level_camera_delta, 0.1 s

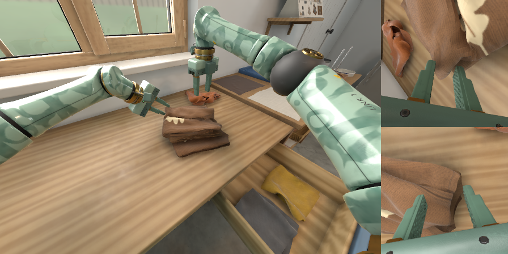R 48 224 500, 0 100 0, 78 0 63, 51. L -107 276 443, 56 70 45, -53 72 -45, 26. Base. Head -23 40. Camera 1138, 0 64 76, 100 0 0

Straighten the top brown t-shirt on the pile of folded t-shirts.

R493500506501505501508 L486490488500499500500 B500500500
